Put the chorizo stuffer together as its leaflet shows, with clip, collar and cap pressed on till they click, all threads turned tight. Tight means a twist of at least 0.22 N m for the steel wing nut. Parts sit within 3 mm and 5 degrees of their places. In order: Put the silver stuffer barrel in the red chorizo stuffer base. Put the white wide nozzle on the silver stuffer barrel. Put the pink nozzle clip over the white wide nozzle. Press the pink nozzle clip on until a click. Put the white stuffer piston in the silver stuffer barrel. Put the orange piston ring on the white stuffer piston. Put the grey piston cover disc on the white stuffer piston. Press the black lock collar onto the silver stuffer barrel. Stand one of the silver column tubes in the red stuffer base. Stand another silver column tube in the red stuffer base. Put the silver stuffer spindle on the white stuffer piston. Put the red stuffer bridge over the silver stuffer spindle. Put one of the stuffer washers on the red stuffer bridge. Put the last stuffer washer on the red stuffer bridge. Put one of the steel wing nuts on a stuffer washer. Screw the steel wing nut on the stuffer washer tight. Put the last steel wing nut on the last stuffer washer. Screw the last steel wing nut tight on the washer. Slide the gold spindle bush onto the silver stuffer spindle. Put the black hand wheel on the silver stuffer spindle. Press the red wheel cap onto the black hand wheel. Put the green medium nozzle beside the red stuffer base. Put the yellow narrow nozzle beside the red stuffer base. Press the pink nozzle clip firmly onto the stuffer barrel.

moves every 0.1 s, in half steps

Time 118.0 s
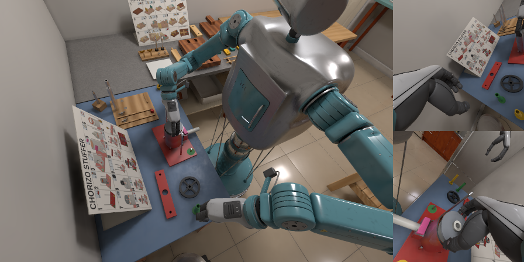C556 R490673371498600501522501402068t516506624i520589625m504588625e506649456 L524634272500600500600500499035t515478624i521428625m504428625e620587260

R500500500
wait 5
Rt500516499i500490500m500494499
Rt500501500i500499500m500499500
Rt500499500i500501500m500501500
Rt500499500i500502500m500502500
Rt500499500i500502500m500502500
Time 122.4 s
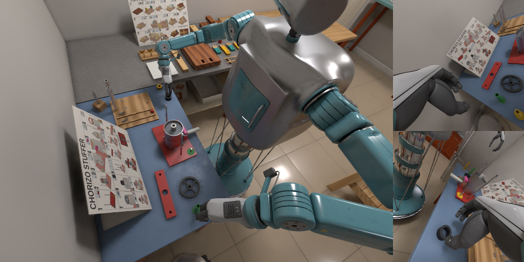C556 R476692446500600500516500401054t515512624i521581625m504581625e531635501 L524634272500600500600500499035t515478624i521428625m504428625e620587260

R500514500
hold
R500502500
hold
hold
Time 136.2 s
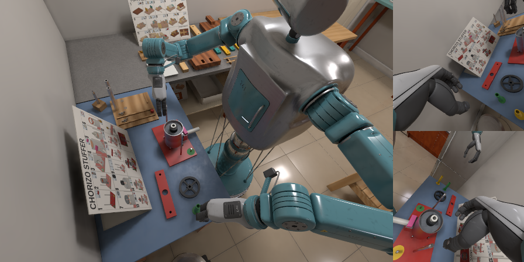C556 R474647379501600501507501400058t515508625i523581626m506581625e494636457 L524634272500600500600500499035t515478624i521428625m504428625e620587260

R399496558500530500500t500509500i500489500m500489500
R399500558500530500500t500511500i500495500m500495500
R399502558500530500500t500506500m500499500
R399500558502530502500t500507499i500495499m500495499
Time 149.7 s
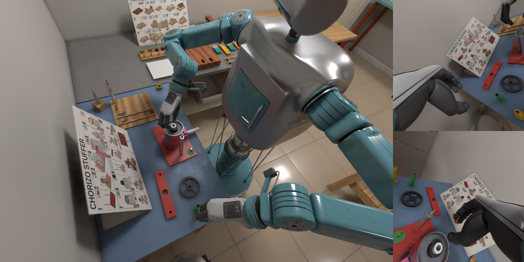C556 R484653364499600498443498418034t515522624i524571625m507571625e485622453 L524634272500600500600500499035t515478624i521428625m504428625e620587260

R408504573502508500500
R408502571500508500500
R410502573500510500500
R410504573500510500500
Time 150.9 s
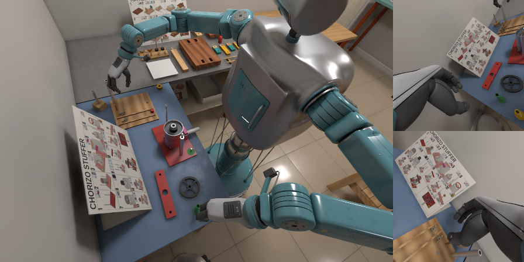C556 R426655410500600499429500429034t515522624i524571625m507571625e491611481 L524634272500600500600500499035t515478624i521428625m504428625e620587260

R410502571500508502500
R410502571500510500500
R414502567502508500500
R423502560502508500500
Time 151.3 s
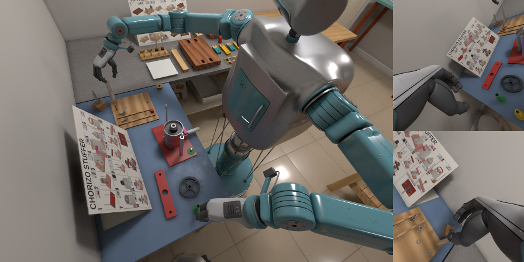C556 R408655424500600499425500434034t515522624i524571625m507571625e489610476 L524634272500600500600500499035t515478624i521428625m504428625e620587260

R442506545
R468516525502504502500
R485518511
R496516504
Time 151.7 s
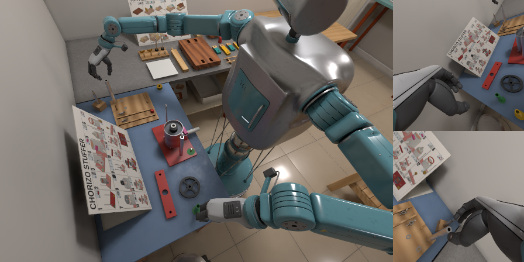C556 R402658429500600500424500435034t515522624i524571625m507571625e486610470 L524634272500600500600500499035t515478624i521428625m504428625e620587260

R498510500
R500504500
hold
hold
hold
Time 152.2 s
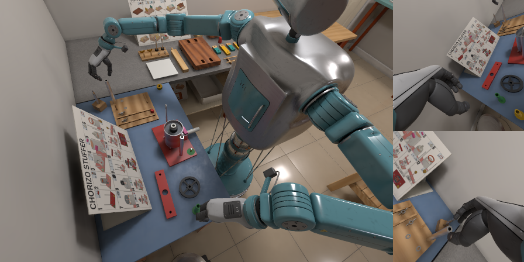C556 R402659429500600500424500435034t515522624i524571625m507571625e486611470 L524634272500600500600500499035t515478624i521428625m504428625e620587260

R500524500
R500546500
R500550498500500498500
R500536498
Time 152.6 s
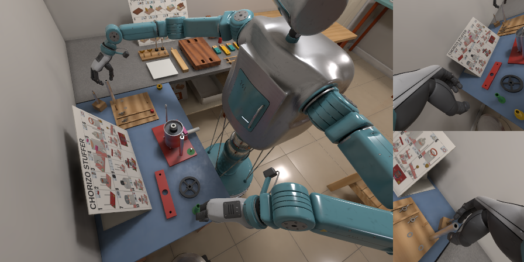C556 R402667429500600500424500435034t515522624i524571625m507571625e486614469 L524634272500600500600500499035t515478624i521428625m504428625e620587260

R500524500
R500514500
hold
R500502500
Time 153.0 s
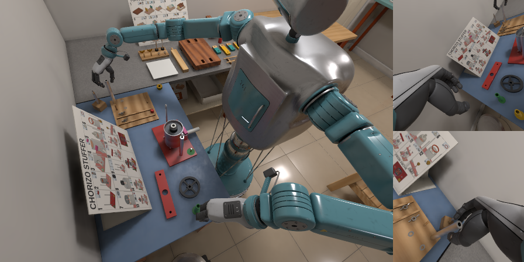C556 R402669429500600500424500435034t515522624i524571625m507571625e486615468 L524634272500600500600500499035t515478624i521428625m504428625e620587260

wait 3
Rt500505500i500496500m500495500
Rt500511500i500490500m500489500
Rt500511500i500490500m500488500
Rt500505500i500495500m500499500
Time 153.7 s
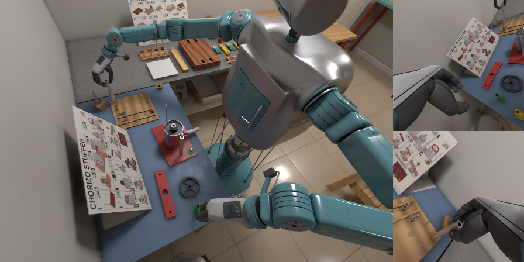C556 R402669429500600500424500435016t515531624i524563625m507562625e486615467 L524634272500600500600500499035t515478624i521428625m504428625e620587260

Rt501504499m500498499
Rt501511497i499495499m499494498
Rt502517494i499492497m499490496
Rt501513496i499493498m500493498
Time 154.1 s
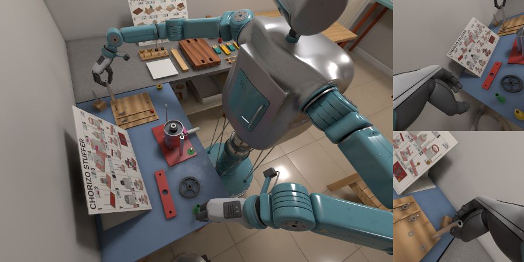C556 R402669429500600500424500435009t516536623i524560625m506559624e486615467 L524634272500600500600500499035t515478624i521428625m504428625e620587260

R500492500t501513496i499493498m500493498
R500476500
R500452500t501514495i499492498m499492497e497476514
R500430500e497466518
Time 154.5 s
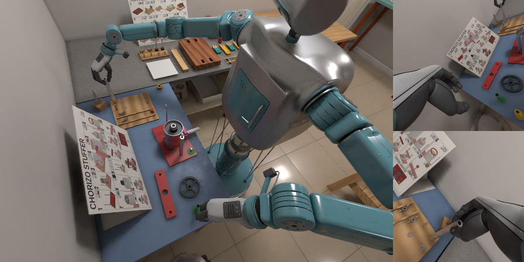C556 R402666429500600500424500435009t516536624i524560625m506559625e486613469 L524634272500600500600500499035t515478624i521428625m504428625e620587260

R512420495498498500500t501516494i498491497m500492496
R534422483498494500500t501517494m500491496
R559432471500488500500
R580442458500482500500
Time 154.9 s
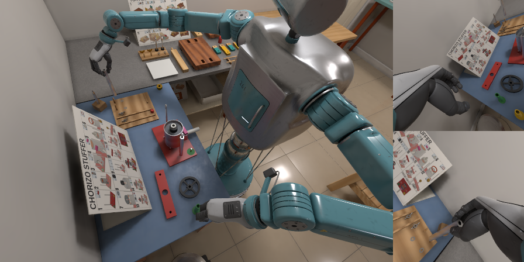C556 R408649426500600500426500432008t516536623i524559625m506558625e488607476 L524634272500600500600500499035t515478624i521428625m504428625e620587260

R594452451498480500500
R598456450498478500500
R600456450498478498500
R600454450498478498500
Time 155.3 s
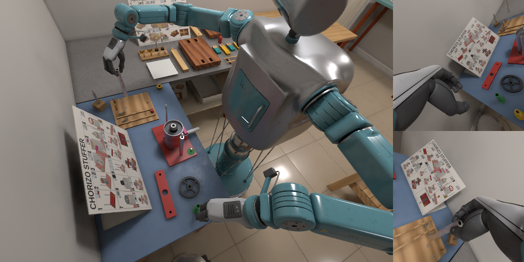C556 R428639416499600499437499422008t516536623i524559625m506558625e492605485 L524634272500600500600500499035t515478624i521428625m504428625e620587260

R599454448498478498500e509482517
R599454448498478500500
R598454450498478500500
R598454450498478498500
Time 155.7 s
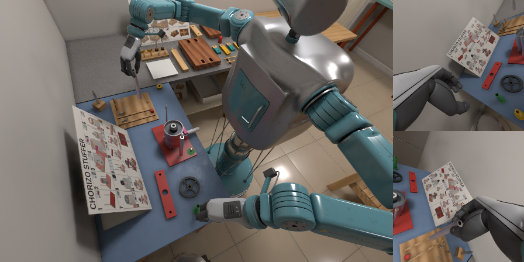C556 R449630405498600498450498413008t516536623i524559625m506558625e494602488 L524634272500600500600500499035t515478624i521428625m504428625e620587260

R599454448500478498500t500516494
R599454446500480500500
R592456449498480500500
R584460457498482498500
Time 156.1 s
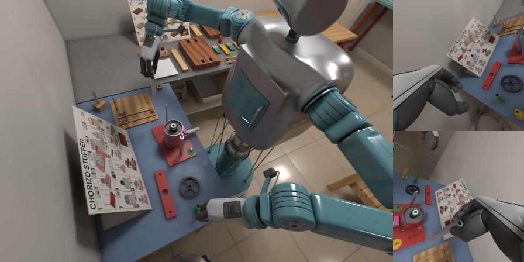C556 R469620394499600498463497407008t516536623i524559625m506558625e491600484 L524634272500600500600500499035t515478624i521428625m504428625e620587260

R565472467498486498500
R542488477500490498500
R523500488500494500500
R508508497
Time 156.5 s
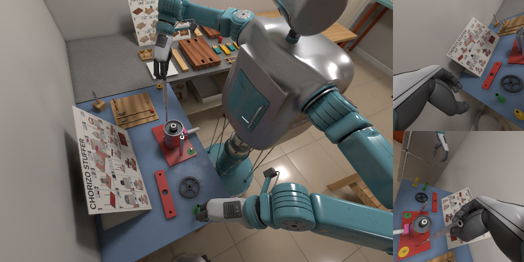C556 R479617389499600498471497404008t516536623i524559625m506558625e488599479 L524634272500600500600500499035t515478624i521428625m504428625e620587260

R502508500
hold
hold
hold
R498502500
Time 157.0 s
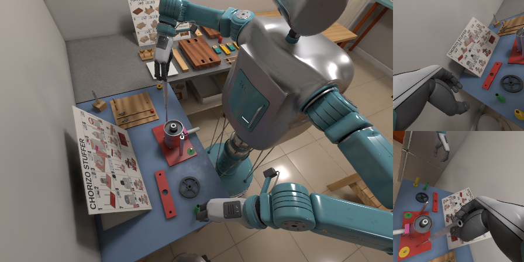C556 R479618389499600497471497404008t516536623i524559625m506558625e488600480 L524634272500600500600500499035t515478624i521428625m504428625e620587260

R498504500
R498506500
R498506500t499516495
R496506500
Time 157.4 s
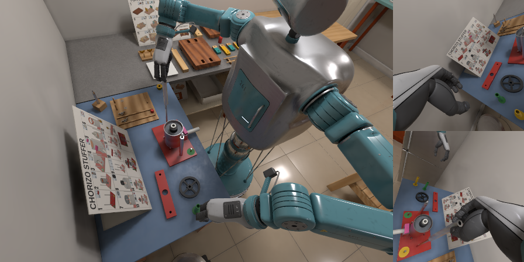C556 R479619389499600497471497404008t515536623i524559625m506558625e489600480 L524634272500600500600500499035t515478624i521428625m504428625e620587260

R496506500
R498506500
R498504500t500514495m500491496
R500504500t500513495i499493498m500492496
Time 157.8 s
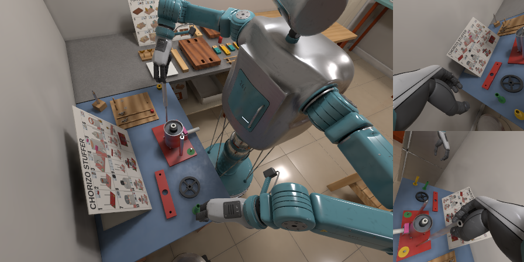C556 R478620389499600497471497404008t515536624i524559625m506559625e489601480 L524634272500600500600500499035t515478624i521428625m504428625e620587260

R500504500
R500506500t500512496i499494498
R500500500t500513496
hold
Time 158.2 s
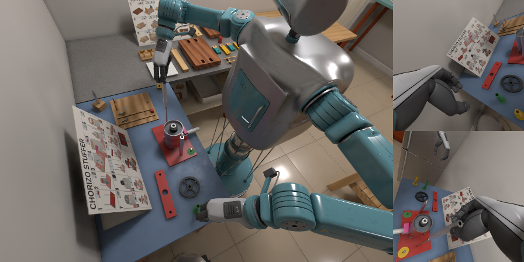C556 R478620389499600497471497404008t515535624i524559625m506558625e489601480 L524634272500600500600500499035t515478624i521428625m504428625e620587260

hold
hold
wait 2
R500494500
R500490500
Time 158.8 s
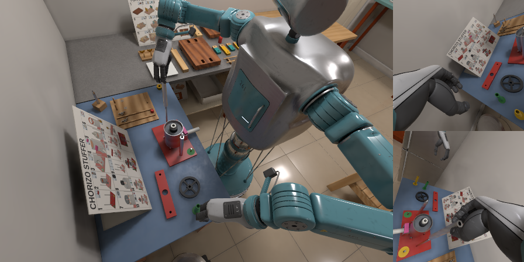C556 R478620389499600497471497404009t514535624i524558625m506558625e489601480 L524634272500600500600500499035t515478624i521428625m504428625e620587260

R500490500
hold
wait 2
R500500500
R500502502
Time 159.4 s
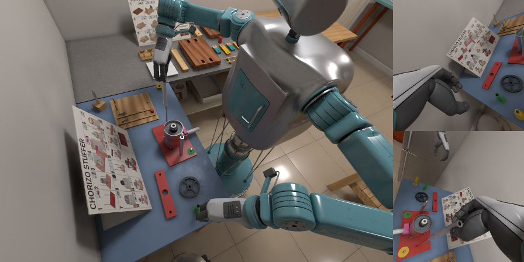C556 R478619389499600497471497404009t514535624i524558625m506558625e488600480 L524634272500600500600500499035t515478624i521428625m504428625e620587260

R502502504
R502502504
R502502504
R502502504
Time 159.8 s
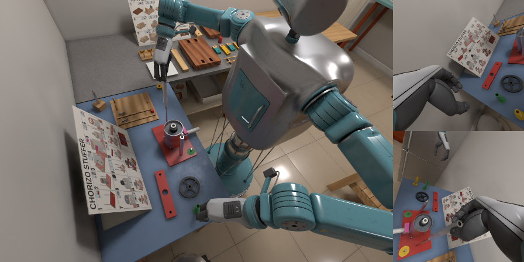C556 R479619390499600497471497404009t514535624i524558625m506558625e489601481 L524634272500600500600500499035t515478624i521428625m504428625e620587260

R502504504
R500504502
R500504500t501514495m500493497
R500504498
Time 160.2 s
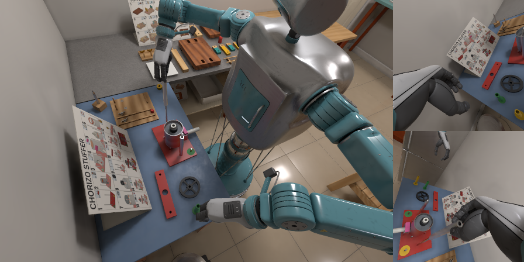C556 R479620390499600497471497404008t515535624i524559625m506558625e489601481 L524634272500600500600500499035t515478624i521428625m504428625e620587260

R500506500
R500504500
R500506500
R500508500
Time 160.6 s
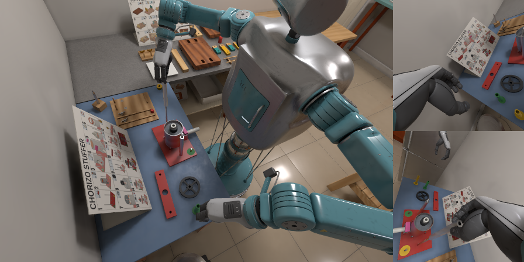C556 R479622390499600497471497404008t515535624i524559625m507559625e490601482 L524634272500600500600500499035t515478624i521428625m504428625e620587260

R500510500
R500508500
R500508500
R500510500
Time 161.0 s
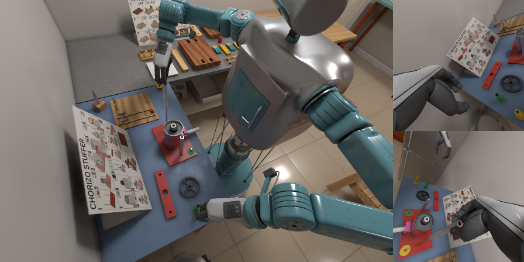C556 R479624390499600497471497404008t515535624i524559625m507559625e490602482 L524634272500600500600500499035t515478624i521428625m504428625e620587260

R500508500
R500500500
hold
hold
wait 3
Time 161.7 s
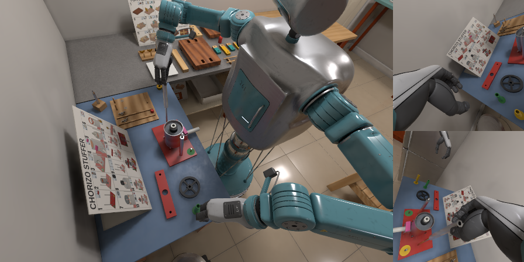C556 R479624390499600497471497404008t515535624i524559625m507559625e490602482 L524634272500600500600500499035t515478624i521428625m504428625e620587260

Rt502514495i498493497m499492496
R496500502498500498500
R492500503496500496500
R492502499500500496500t502516494i498492497m500491496
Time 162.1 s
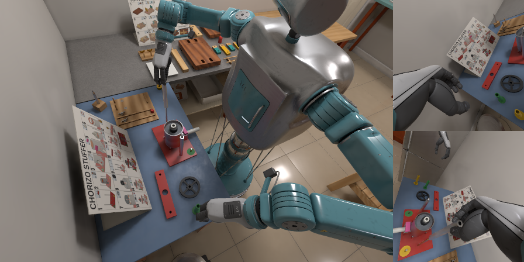C556 R478624390501600496471497404008t516536624i524559625m506558625e491602483 L524634272500600500600500499035t515478624i521428625m504428625e620587260

R497502492506500496500t501517494
R501500486508500499500
R505498488508500503500
R509500493505500506500
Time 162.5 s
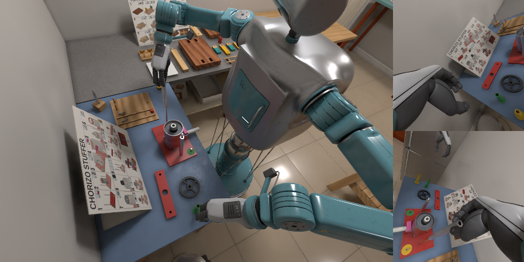C556 R478624389501600501471501404008t516536624i523559625m506558625e488602478 L524634272500600500600500499035t515478624i521428625m504428625e620587260

R510500495503500508500
R510500499501500508500
R512500503497500508500
R512500505495500508500
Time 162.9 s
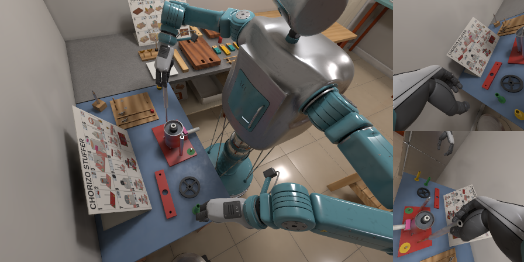C556 R480624388495600502471500404008t516536624i523559625m506558625e488602478 L524634272500600500600500499035t515478624i521428625m504428625e620587260

R509500509494498505500
R505500510492498501500
R501500514492500499500
R497500512492500495500
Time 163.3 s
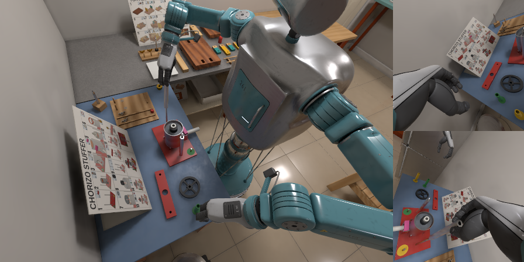C556 R481624390493600497471495404008t516536624i523559625m506558625e491602483 L524634272500600500600500499035t515478624i521428625m504428625e620587260

R491500507495500494500
R488500505497500492500
R488500501500500494500
R490500495504500494500
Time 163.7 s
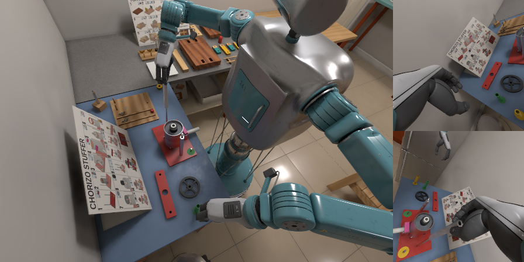C556 R479624391498600494471494405008t516536624i523559625m506558625e492603485 L524634272500600500600500499035t515478624i521428625m504428625e620587260

R495500492506500496500
R501502490506500500500
R507504493504500504500
Rt499517494
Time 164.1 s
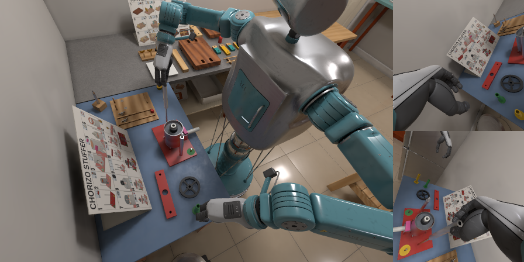C556 R479625390498600498471497404008t516536624i523559625m506558625e490603482 L524634272500600500600500499035t515478624i521428625m504428625e620587260

R504500500
hold
R500500500
hold
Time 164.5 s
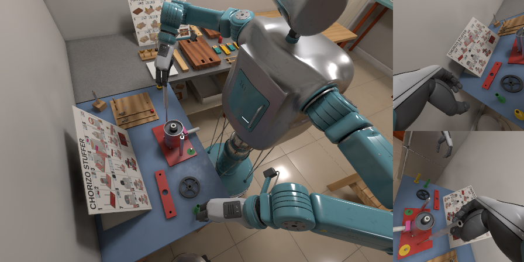C556 R479625390497600498471497404008t515536624i523559625m506559625e490603482 L524634272500600500600500499035t515478624i521428625m504428625e620587260

R500512500
R500532500
R500552500
R500566500
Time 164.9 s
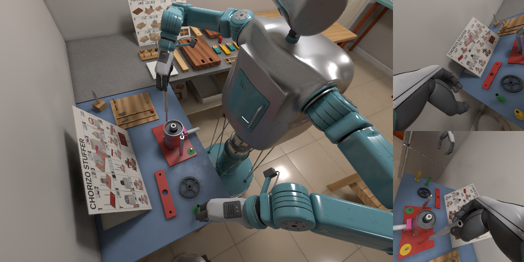C556 R479631390498600498471497404008t515536624i523559625m506559625e491605483 L524634272500600500600500499035t515478624i521428625m504428625e620587260

R500572500
R502574500
R502574500
R500574500
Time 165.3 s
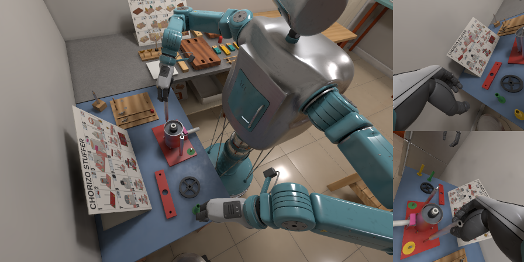C556 R479649390498600498471497404008t515536624i523559625m506559625e494611485 L524634272500600500600500499035t515478624i521428625m504428625e620587260

R500572500
R500572500
R500566500
R500554500
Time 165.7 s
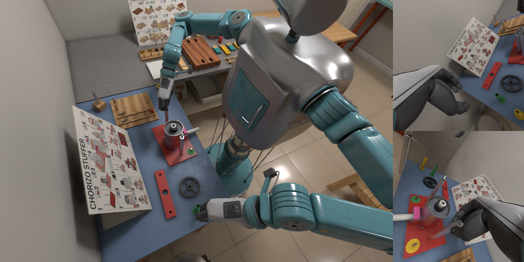C556 R479663390498600498471497404008t515536624i523559625m506559625e496617486 L524634272500600500600500499035t515478624i521428625m504428625e620587260

R500538500
R500524500
R500514500
hold
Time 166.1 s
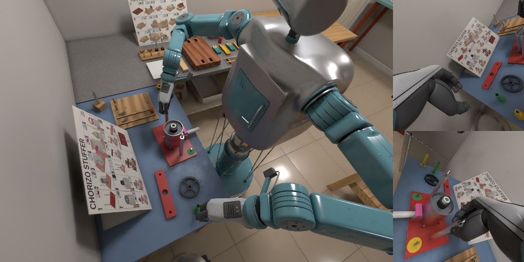C556 R479668390497600498471497404008t515536624i523559625m506559625e497619486 L524634272500600500600500499035t515478624i521428625m504428625e620587260

hold
Rt501516494i499492498m499490495
hold
R500500500t501512496i499494498m500492496
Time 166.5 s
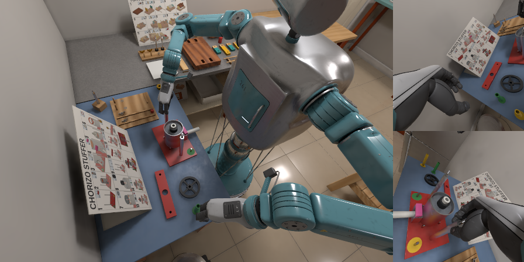C556 R479668390497600498471497404008t515536624i524559625m506558625e497619485 L524634272500600500600500499035t515478624i521428625m504428625e620587260

Rt500504499i499498499m501498499
Rt500499500i500501499m501501500
Rt500499500i500502500m500502500
Rt500499500i500502500m500502500
Rt500498500i499502500m500502500
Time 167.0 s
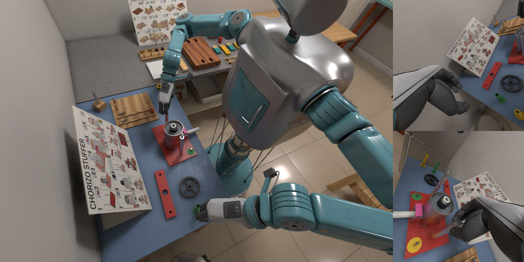C556 R479668390497600498471497404013t515534624i524561625m506561625e498619485 L524634272500600500600500499035t515478624i521428625m504428625e620587260

Rt500494500i499506500m500506500
Rt500491500i500509500m500509500
Rt500493500i501506500m500507500
Ri501502500m500503500
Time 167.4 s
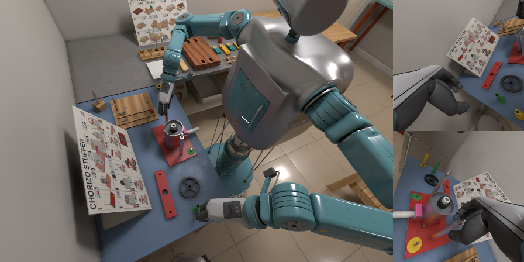C556 R479668390497600498471497404029t515526624i524569625m506569625e497619485 L524634272500600500600500499035t515478624i521428625m504428625e620587260

R500496500
R500476500e494484502
R500452500
R500424500
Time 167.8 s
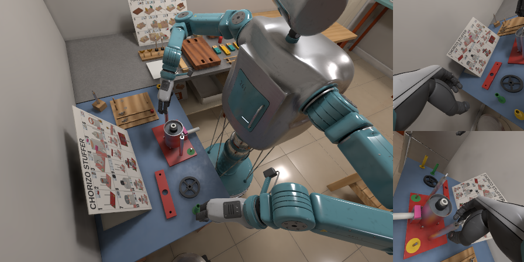C556 R479663390497600498471497404030t515525624i524569625m506570625e496616486 L524634272500600500600500499035t515478624i521428625m504428625e620587260

R502406500
R502416500
R500438500
R500468500
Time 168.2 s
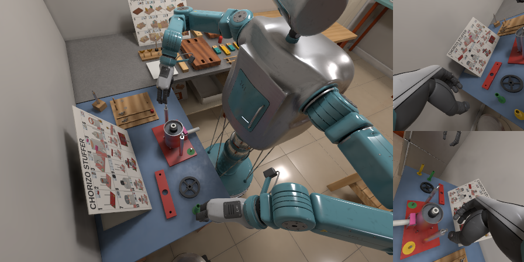C556 R479646390497600498471497404030t515525624i524569625m506570625e494611485 L524634272500600500600500499035t515478624i521428625m504428625e620587260

R500488500
hold
hold
hold
B499497504
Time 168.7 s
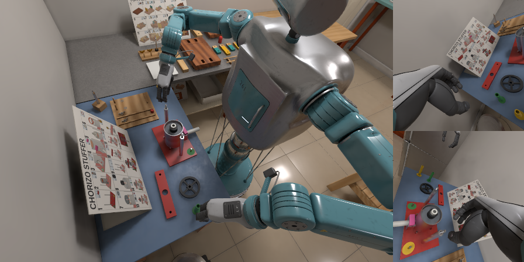C556 R479645390497600498471497404030t515525624i524569625m506570625e494610485 L524634272500600500600500499035t515478624i521428625m504428625e620587260

B498487516
B496474533
B495462549
B494454559
